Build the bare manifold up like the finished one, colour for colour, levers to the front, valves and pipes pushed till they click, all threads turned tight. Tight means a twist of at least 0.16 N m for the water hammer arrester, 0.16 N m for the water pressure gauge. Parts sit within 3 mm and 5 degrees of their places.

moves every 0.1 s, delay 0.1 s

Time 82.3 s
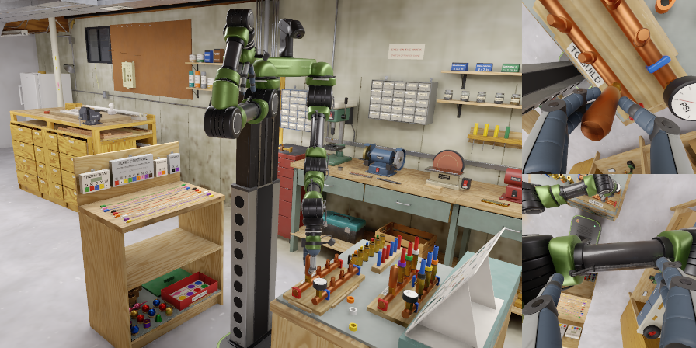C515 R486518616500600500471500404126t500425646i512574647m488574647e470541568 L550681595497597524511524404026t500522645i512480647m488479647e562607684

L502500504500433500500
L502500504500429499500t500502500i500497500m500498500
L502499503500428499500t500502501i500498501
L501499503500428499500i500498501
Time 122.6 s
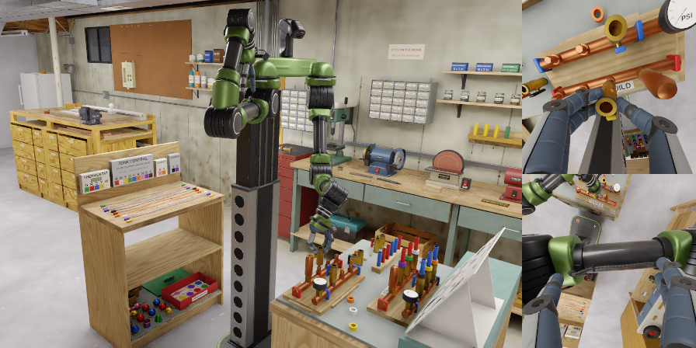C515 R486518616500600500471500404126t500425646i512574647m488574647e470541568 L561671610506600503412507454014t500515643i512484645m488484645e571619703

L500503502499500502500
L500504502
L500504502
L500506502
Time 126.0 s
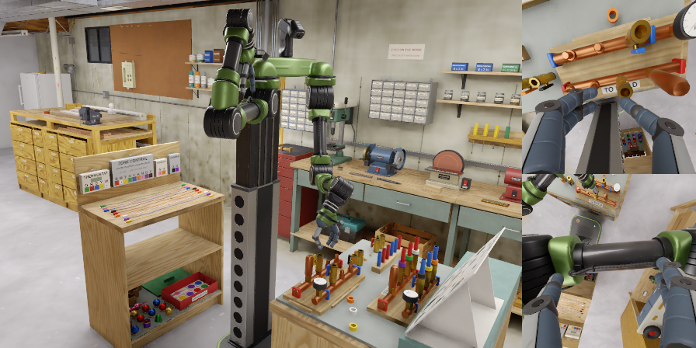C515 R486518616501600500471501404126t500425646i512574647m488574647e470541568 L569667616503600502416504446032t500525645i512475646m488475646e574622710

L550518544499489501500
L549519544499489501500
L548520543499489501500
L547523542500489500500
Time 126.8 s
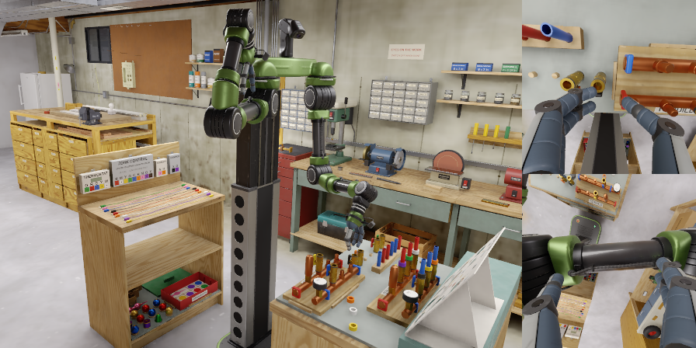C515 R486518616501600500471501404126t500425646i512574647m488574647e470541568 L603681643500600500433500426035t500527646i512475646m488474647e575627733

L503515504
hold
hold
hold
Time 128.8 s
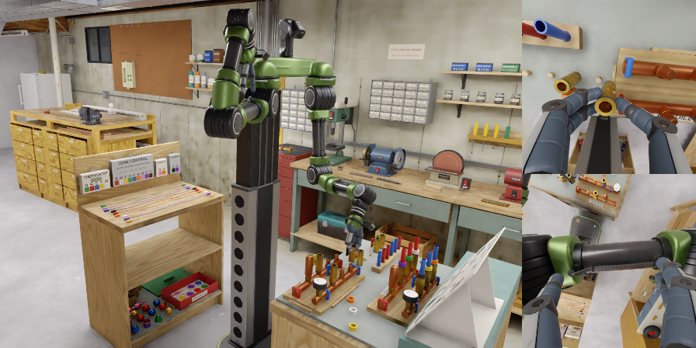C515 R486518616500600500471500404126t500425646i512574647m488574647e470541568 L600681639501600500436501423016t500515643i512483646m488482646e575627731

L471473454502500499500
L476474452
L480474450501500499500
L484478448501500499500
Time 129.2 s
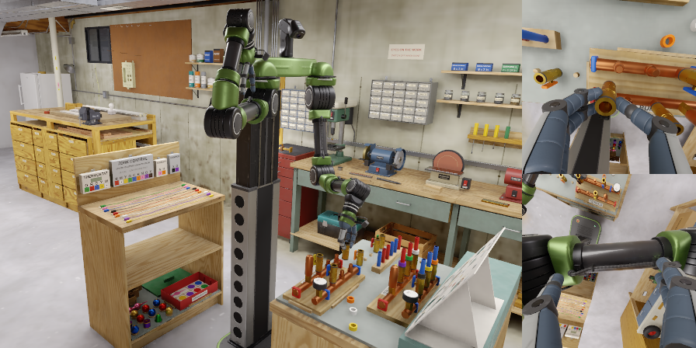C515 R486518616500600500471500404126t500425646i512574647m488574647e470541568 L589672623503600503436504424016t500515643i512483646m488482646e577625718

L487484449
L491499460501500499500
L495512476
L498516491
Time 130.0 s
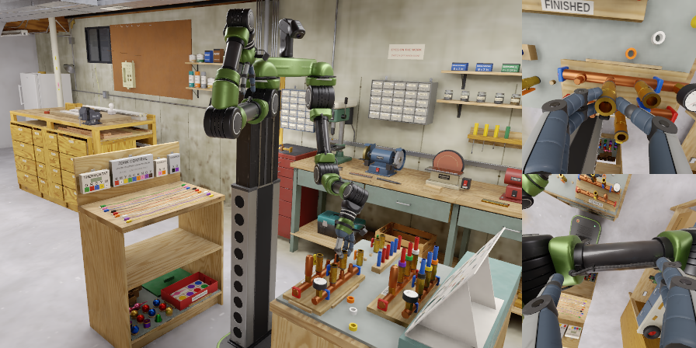C515 R486518616500600500471500404126t500425646i512574647m488574647e470541568 L583671603504600505436507424016t500515643i512483646m488482646e578617699

hold
hold
L500501501500497500500
L500503501500495500500
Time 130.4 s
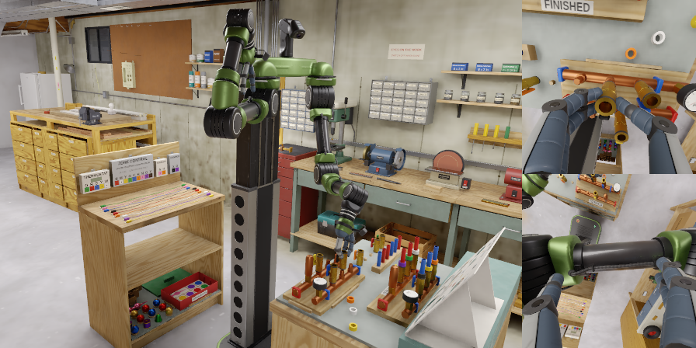C515 R486518616501600500471500404126t500425646i512574647m488574647e470541568 L583671603504600505436506424016t500515643i512483646m488482646e578617699

L500504502
L500504502
L500506502
L500509501
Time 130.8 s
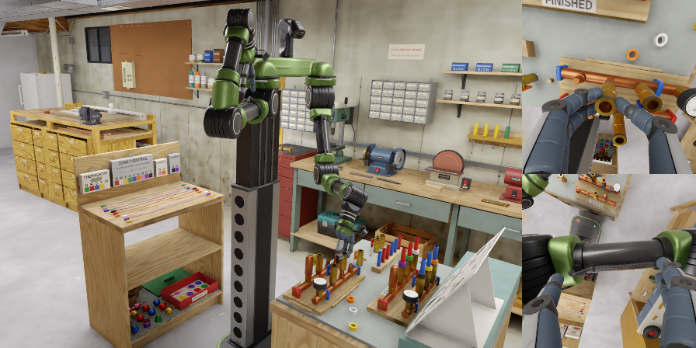C515 R486518616500600500471500404126t500425646i512574647m488574647e470541568 L583673603504600505439507421016t500515643i512483646m488482646e577618700

L500507501
hold
hold
hold
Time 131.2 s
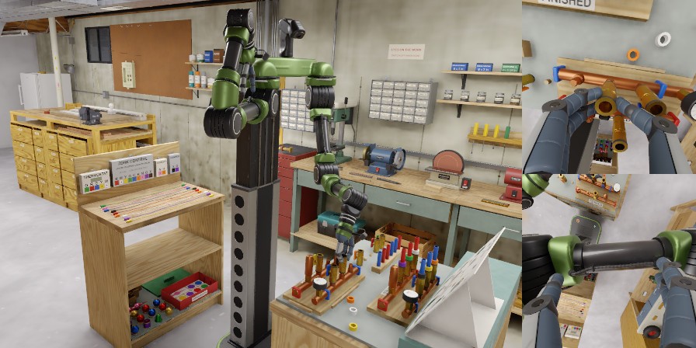C515 R486518616501600500471500404126t500425646i512574647m488574647e470541568 L583675603504600505439507421016t500515643i512483646m488482646e577618700

L499507502
L499515503t500473486i500527487m500528486
L499522504
L500523505
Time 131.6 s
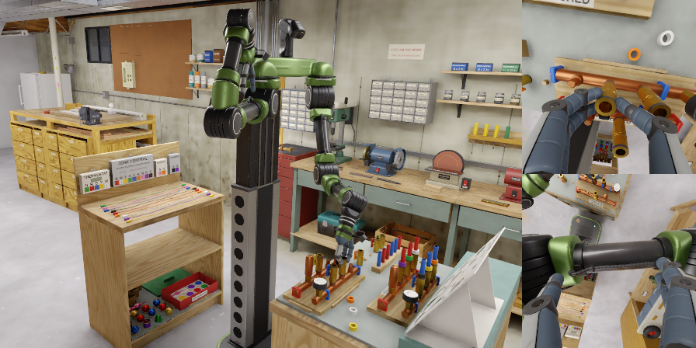C515 R486518616501600500471500404126t500425646i512574647m488574647e470541568 L583679603504600505439507421016t500515643i512483646m488482646e577618700

L500521506
Lt500471484i500525489m500526489
L500507504
L500496502
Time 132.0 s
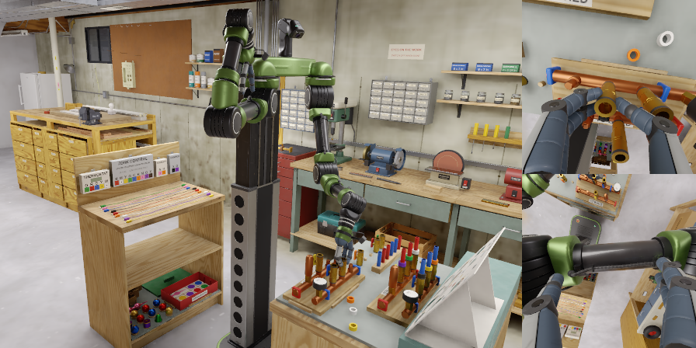C515 R486518617501600500471500404126t500425646i512574647m488574647e470541568 L583680603504600503439505421015t500515642i512483645m488482645e577617699

L501494502
L501494502
hold
L500495502
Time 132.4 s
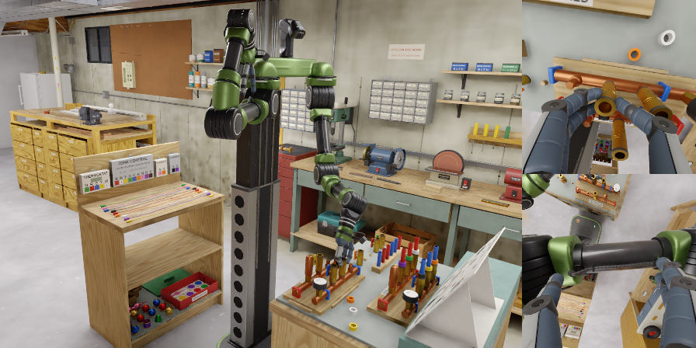C515 R487518615500600501471501404126t500425646i512574647m488574647e470541567 L583679603504600506439507421016t500515643i512483646m488482646e577618700

hold
L500496501500500500500t500477488i500519492m500520491
L500497501t500492497i500507498m500507498
Lt500501500i500499500m500499500
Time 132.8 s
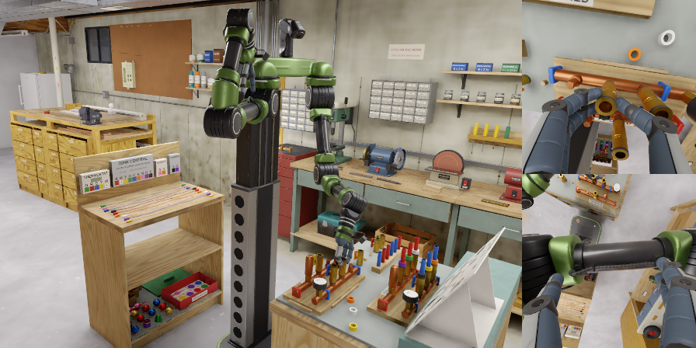C515 R486518616500600500471500404126t500425646i512574647m488574647e470541568 L583679603504600506439507421016t500516643i512483646m488482646e577618700

Lt500502500i500498500m500498500
L500495502t500503500i500497500m500497500
L500484502t500503500i500496500m500496500
L502472505t500507501i500495500m500494500
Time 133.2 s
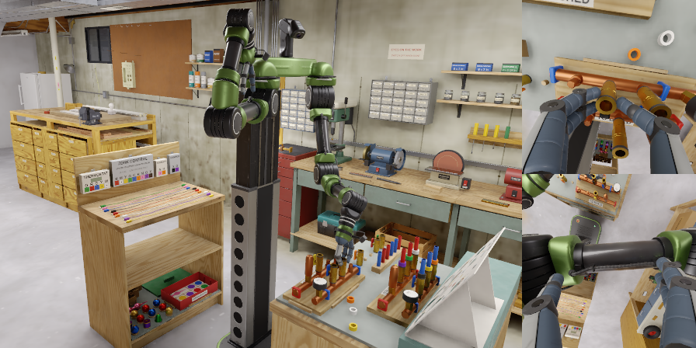C515 R486518616501600500471500404126t500425646i512574647m488574647e470541568 L583678603504600505439507421022t500519643i512480646m488479647e577617699

L511468518t500507502i500495500
L521473535499500501500m500497500
L530486549499501501500
L534497556
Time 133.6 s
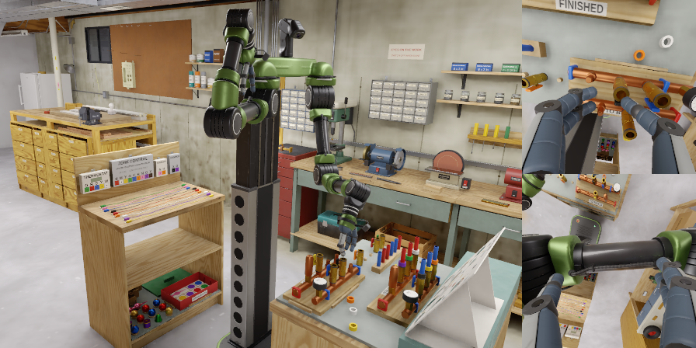C515 R486518616501600501471501404126t500425646i512574647m488574647e470541568 L588668609504600505439506421034t500526645i512475646m488474647e578619704

L535505558t500501500
L535508558500501501500
L535509558
L535509557499501500500
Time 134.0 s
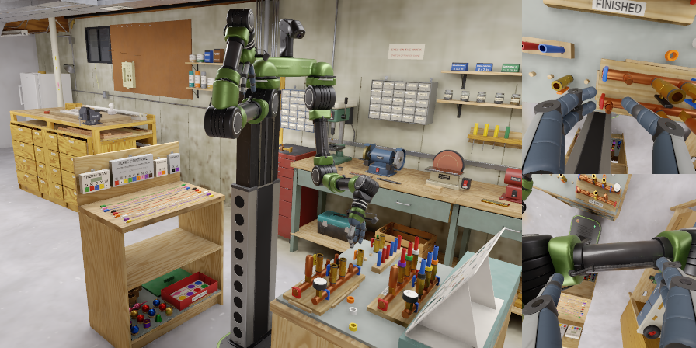C515 R486518616500600500471500404126t500425646i512574647m488574647e470541568 L601669629502600503438504422035t500527645i512474646m488474647e579624718

L535509557
L535508558499500500500
L535508558
L535508558500501501500
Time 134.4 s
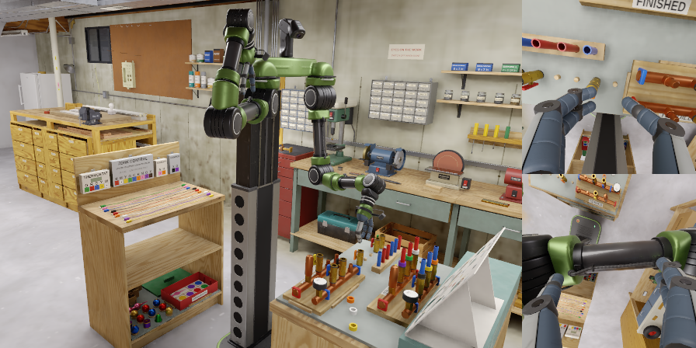C515 R486518616501600500471501404126t500425646i512574647m488574647e470541568 L614672648502600502438503422036t500527645i512474646m488474647e577627731

L535509557
L536509557500501500500
L535509557499501500500
L535509558
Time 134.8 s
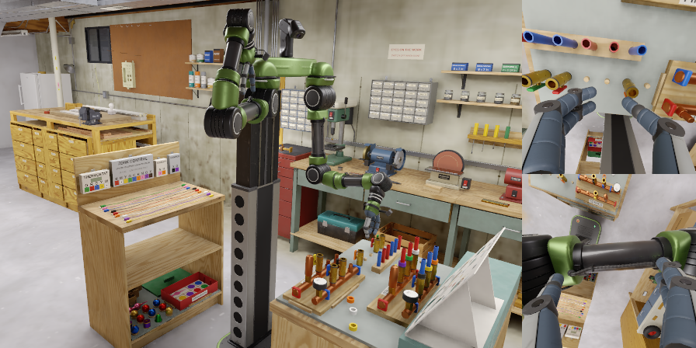C515 R486518616501600500471500404126t500425646i512574647m488574647e470541568 L627676667501600501437502422036t500527645i512474646m488474647e575627737

L534512557
L533518553500501500500
L524525540
L516530525
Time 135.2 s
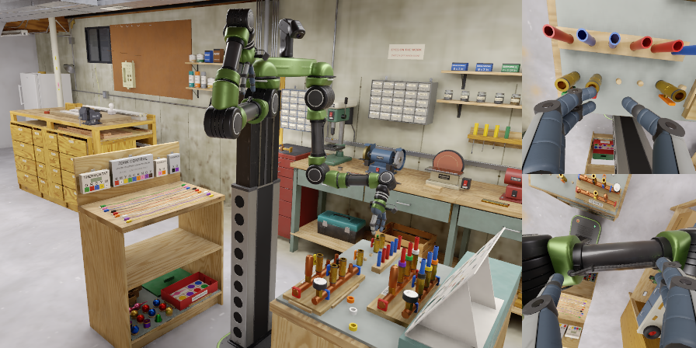C515 R486518616501600500471501404126t500425646i512574647m488574647e470541568 L640680685501600499436500423036t500527645i512474646m488474647e574628739

L507524512
L503514505
L500505502500500500500
hold
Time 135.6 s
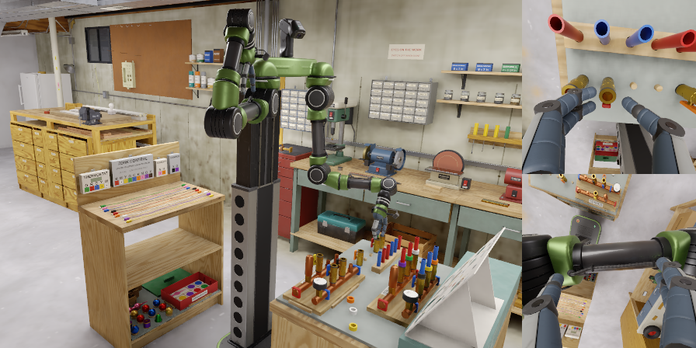C515 R486518616500600500471501404126t500425646i512574647m488574647e470541568 L643688689500600500436500423036t500527645i512474646m488474647e576627739

hold
hold
hold
L500513501t500496500i500504500m500504500
L500524501t500489500i500511500m500511500
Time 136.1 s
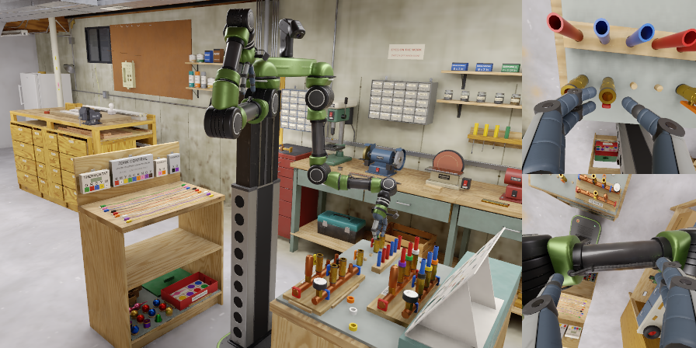C515 R486518616501600500471500404126t500425646i512574647m488574647e470541568 L643688689500600500436500423035t500527645i512474646m488474647e576627739

L499523501t500492498i500506499m500507498
L500512501t500498500i500502500m500502500
Lt500498500i500501500m500502500
Lt500485495i500512497m500513497
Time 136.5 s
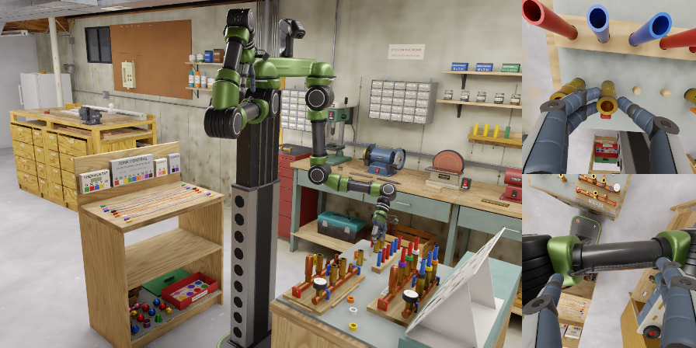C515 R486518616501600500471500404126t500425646i512574647m488574647e470541568 L643695689500600500436500423022t500520645i512480646m488481646e576627739

Lt500472486i500522491m500523491
L499498501t500467481i500527488m500527487
L498485500t500469482
L495471497500500500500i500527487m500527487
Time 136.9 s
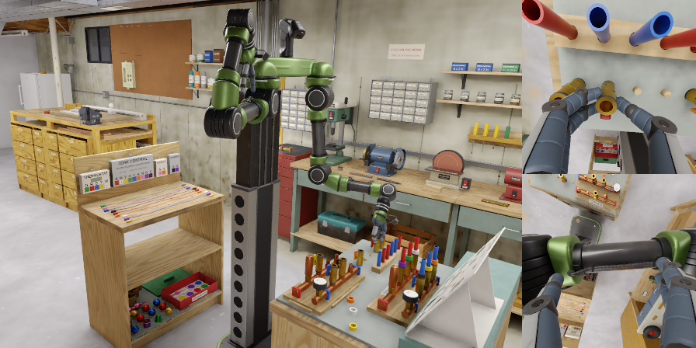C515 R486518616500600500471500404126t500425646i512574647m488574647e470541568 L643695689500600500436500423016t500516643i512482646m488483646e576627739

L485461485
L472462473501500500500t500472485i500526488m500525488
L461469461t500478489i500522491m500521491
L455477456501500500500t500476488i500523490
